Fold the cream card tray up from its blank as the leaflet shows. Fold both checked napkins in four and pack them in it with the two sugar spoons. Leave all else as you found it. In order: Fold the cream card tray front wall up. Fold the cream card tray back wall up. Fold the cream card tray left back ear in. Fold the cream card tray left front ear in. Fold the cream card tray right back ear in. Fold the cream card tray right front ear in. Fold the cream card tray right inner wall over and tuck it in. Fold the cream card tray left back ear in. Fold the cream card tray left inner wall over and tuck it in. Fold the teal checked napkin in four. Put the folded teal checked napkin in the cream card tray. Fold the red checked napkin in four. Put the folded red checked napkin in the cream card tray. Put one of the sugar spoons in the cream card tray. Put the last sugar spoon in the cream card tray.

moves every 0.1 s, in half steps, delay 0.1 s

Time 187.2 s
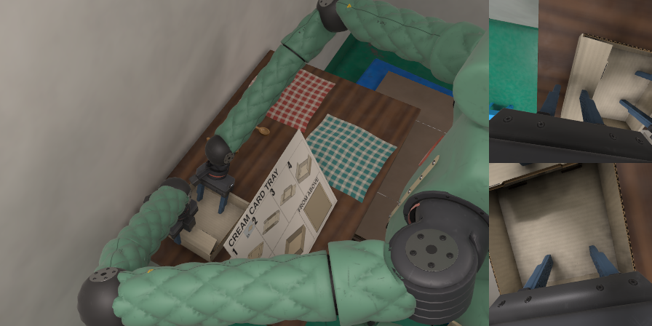C554 R482885483483595474417500556070e574759559 L465873450501600500555499584038e455746346

L501522497
L499522496
L499522496
L501520497
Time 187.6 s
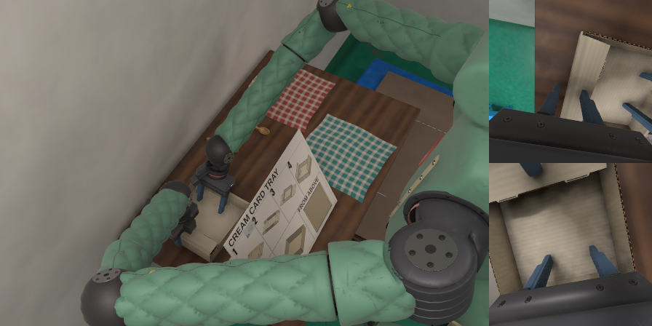C554 R482885483483595474417500556070e574759559 L465877449501600500555499584037e456749346

L501522497
L502524496
L502522496
hold
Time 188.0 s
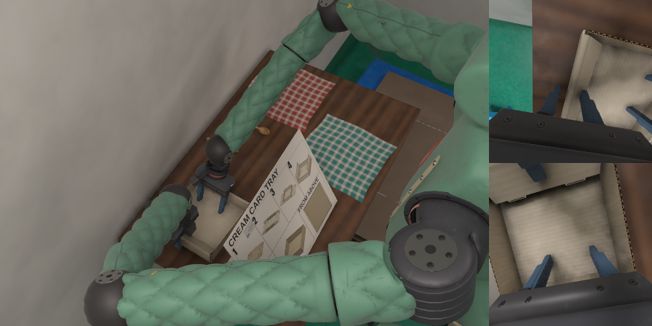C554 R482885483483595474417500556070e574759559 L465880450501600501555499584038e457751347

hold
hold
L501506497495500503492e501504523
L503508501493500505500e502502530
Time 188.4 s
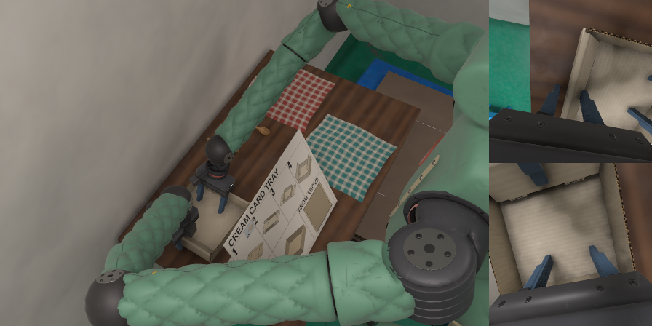C554 R482885483483595474417500556070e574759559 L465881450501600500555499584038e457751348

L504508502493500505500
L503506501492500506500
L503508501493500505500
L502508499493500505500
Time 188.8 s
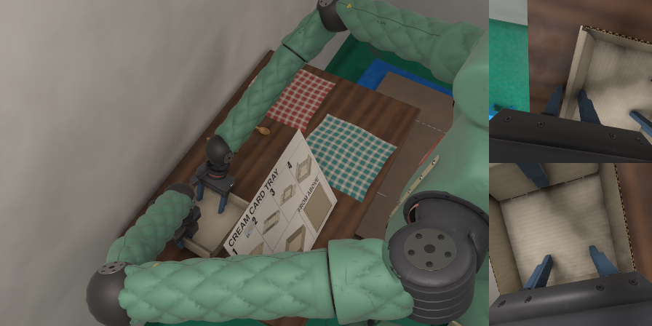C554 R482885483483595474417500556070e574759559 L466883451498600496555505583030e457751353

L499506496493500505500
L501504497493500505500
L501506497495500503500
L501506497495500503500
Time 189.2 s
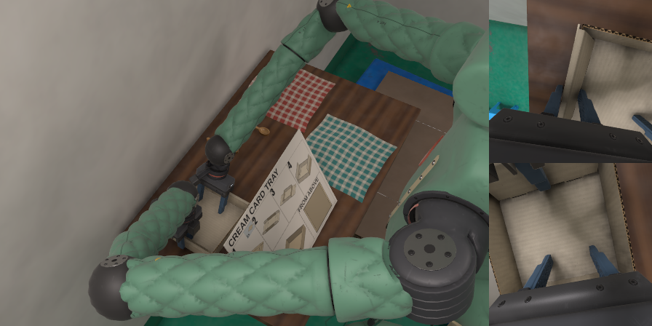C554 R482885483483595474417500556070e574759559 L466884451495600492555509583031e457752356

L502506499493500505500
L502506499493500505500
hold
hold
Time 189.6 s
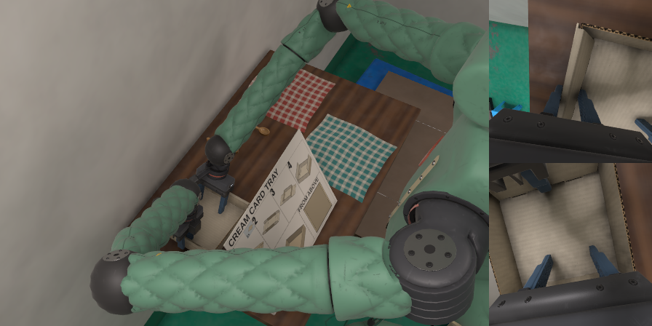C554 R482885483483595474417500556070e574759559 L466884451493599489554514583031e457752358

hold
L502502499502500499490
L502502499503500498490
L502502499505500497490
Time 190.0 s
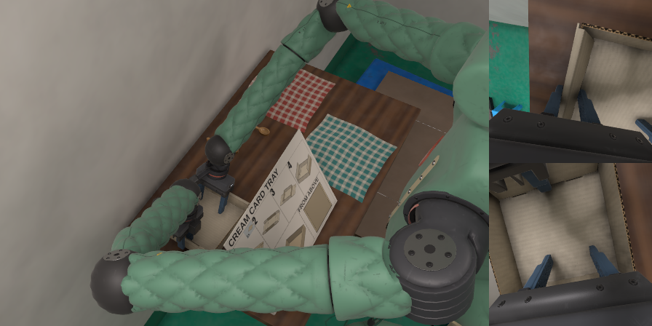C554 R482885483483595474417500556070e574759559 L466884451494599490555512583026e457752357

L501502497505500497490
L501500497503500498490
L502500499504500499490
L503500501504500499491
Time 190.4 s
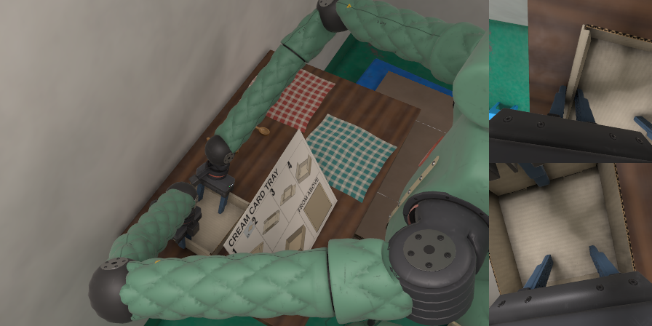C554 R483885483483595475417500556070e574759559 L466884450497600495555506583015e457752353

L503500501502500499492
L503500501500500500493
L504500502502500499495
L503500501502500499495
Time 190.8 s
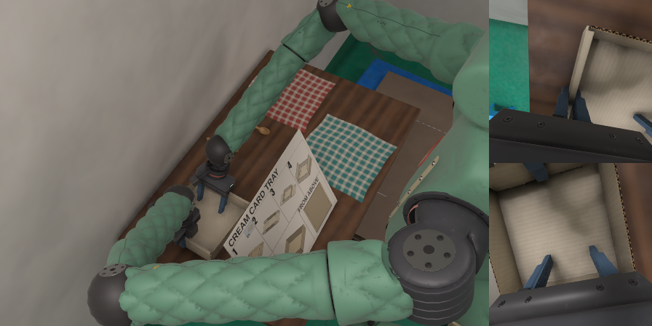C554 R483885483483595475417500556070e574759559 L465884450499600498555503584009e457753350

L503500501502500499500
L502500499502500499500
L502500499503500498500
hold
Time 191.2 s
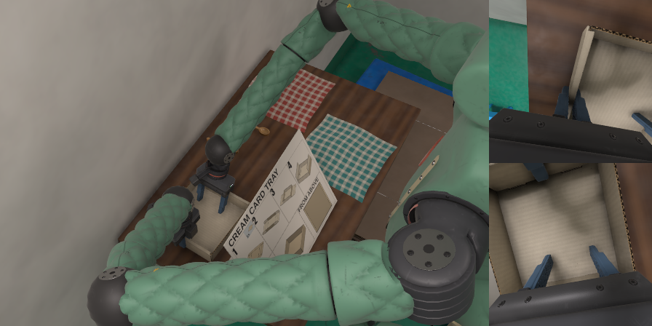C554 R483885483483595475417500556070e574759559 L465884450500600500555500584008e457753349

hold
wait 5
L502500499500500500509
hold
hold
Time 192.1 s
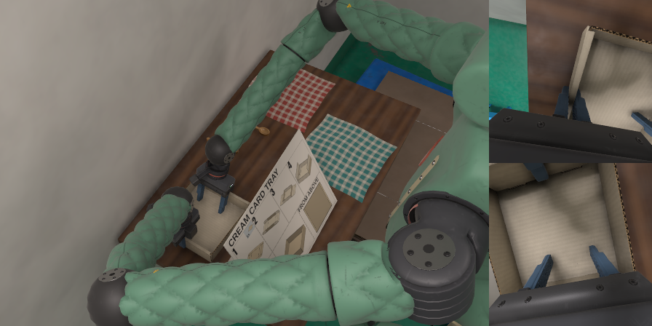C554 R483885483483595475417500556070e574759559 L465884450500600500555500584009e457753349

hold
L502502499
Le502504513
L502504499500502500509
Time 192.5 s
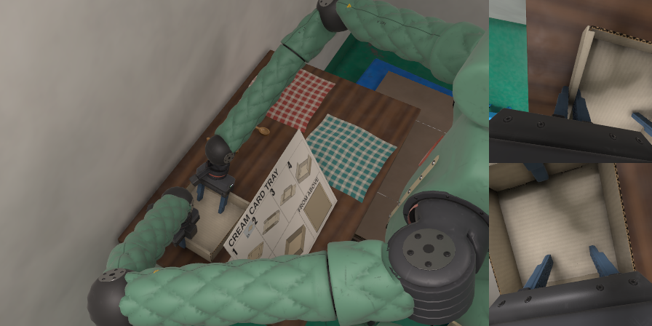C554 R483885483483595475417500556070e574759559 L465884450500600500555500584009e457753349

L502506499
L502508499
hold
L502506499
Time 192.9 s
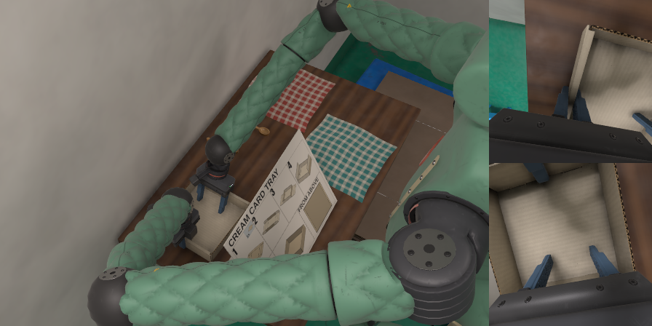C554 R483885483483595475417500556070e574759559 L465885450500600500555500583010e457753349

L502506499
L502506499
hold
hold
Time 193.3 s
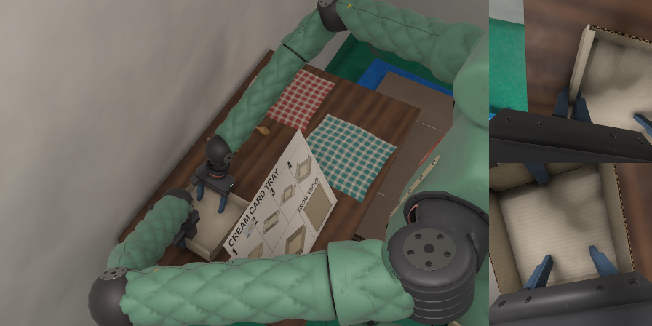C554 R483885483483595475417500556070e574759559 L465886450500600500555500583010e457753350

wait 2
L502502499501500502514
hold
L503502498500500500500
hold
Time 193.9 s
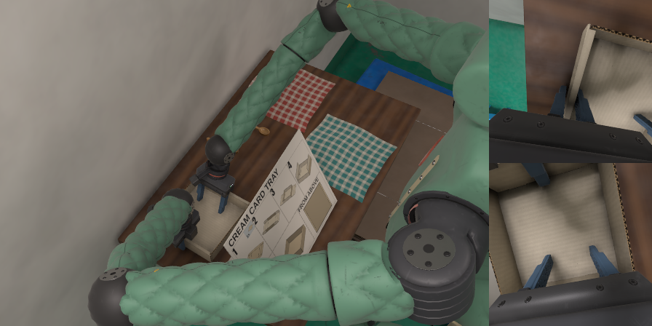C554 R483885483483595475417500556070e574759559 L466886450500600500555500583024e457754349

hold
hold
L500490500
L500478500
L503470501
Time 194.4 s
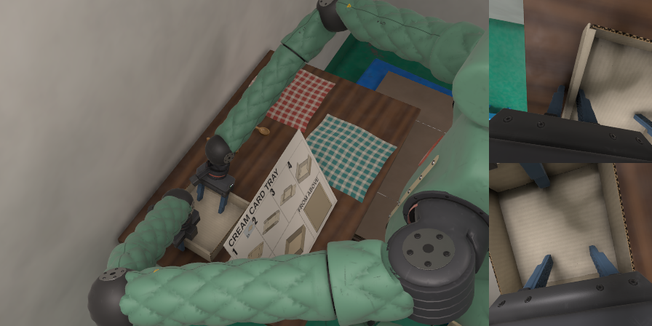C554 R483885483483595475417500556070e574759559 L465884450500600500555500583024e457753349

L504468499
L502466499e496486505
L499466498e495480503
L502468499
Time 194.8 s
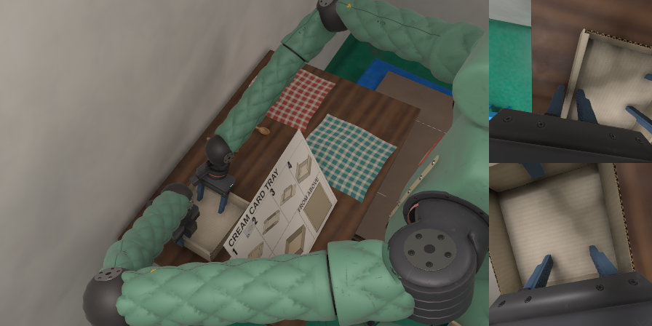C554 R483885483483595475417500556070e574759559 L466878450500600500555500583024e456748347

L502468499
L500474500
L503486501
hold
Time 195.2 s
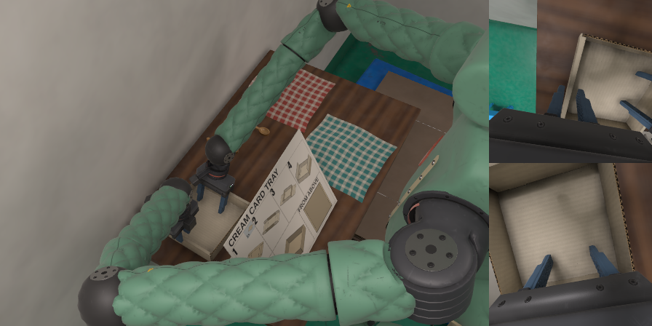C554 R483885483483595475417500556070e574759559 L466873450500600500555500583024e455746346

L502498499
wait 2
L502500499500500500497
L503500501
L503500501
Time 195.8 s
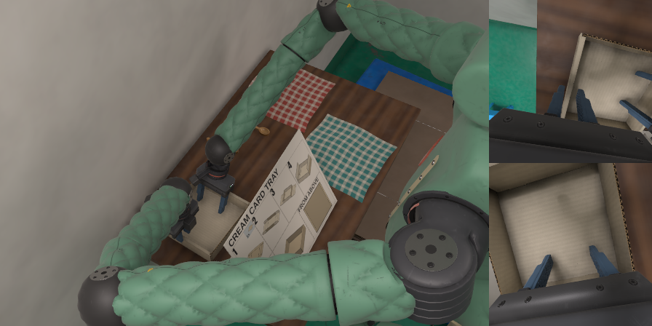C554 R483885483483595475417500556070e574759559 L466873450500600500555500583024e455746346

L503500501500500500497
L503502501
L503504501500500500497
L502506499
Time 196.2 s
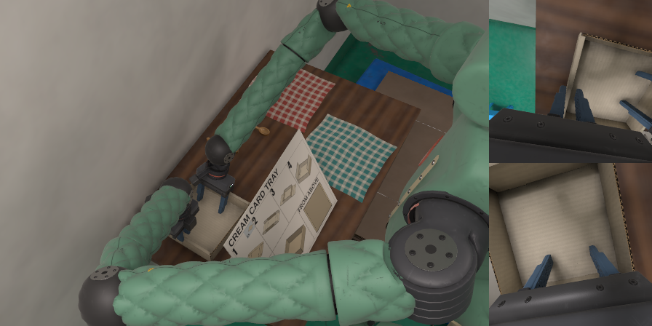C554 R483885483483595475417500556070e574759559 L466874450500600500555500583015e455747347

L502506499500500500497
L502506499
L502504499500500500497
L502504499
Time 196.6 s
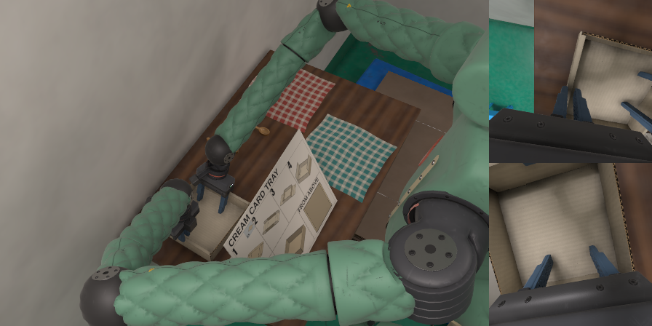C554 R483885483483595475417500556070e574759559 L466876450500600500555500583008e456747347

L503506501500500500497
hold
L502510499500500500497
hold
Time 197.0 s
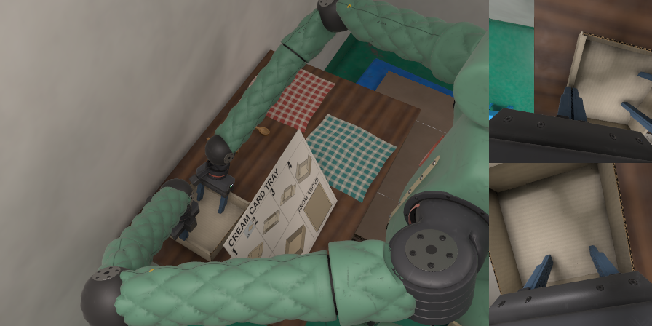C554 R483885483483595475417500556070e574759559 L466875450500600500555500583000e456748347

hold
R503496501 L501494497
R504482502 L501480497
R505466504 L503466498e497484502
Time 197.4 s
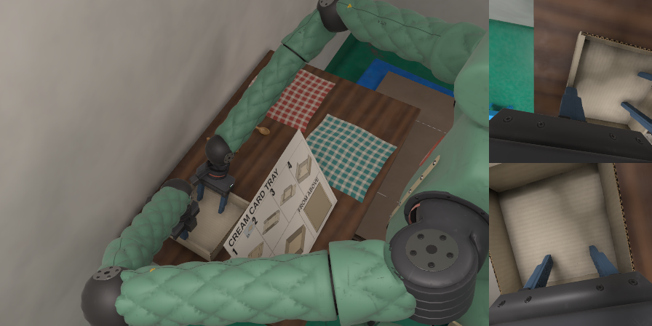C554 R483885483483595475417500556070e575758559 L466875450500600500555500583000e455747346

R506454505 L506458498e495478503
R511450505501506497500 L511458498501498502500
R514450510503514493500 L511460498500494500500
R510444515503516491500e497472507 L510458500500494500500
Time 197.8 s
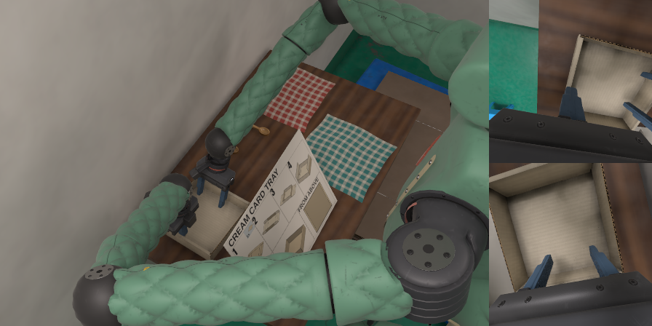C554 R484876485483595475419501559070e577752563 L467867450500600500554500584000e454742344

R510448515503516491500e493470505 L510462500500494500500
R509448516502516492500e497470507 L510464500500494500500
R513448515502516492500 L510462500500494500500
R514446517503516491500 L513462501500494500500
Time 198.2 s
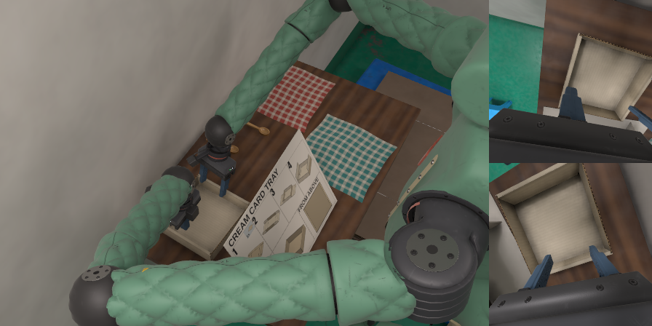C554 R486865489487597479427505568070e579744566 L468859450500600500550500587000e454738342

R519444516503518491500 L512460499500494500500
R521444517504520492500 L513460498500494500500
R525446519503524493500e512472514 L514456500500492500500e499482506
R527448518504526495500 L520456501500492500500
